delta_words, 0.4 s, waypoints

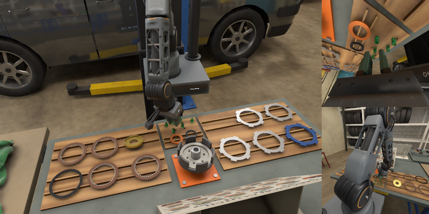R 26 604 639, 29 94 17, -79 13 60, 21. Base. Camera 673, -3 64 77, 100 5 0

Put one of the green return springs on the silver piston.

R right 3 up 1 away 2 tipaway 9 cw 19
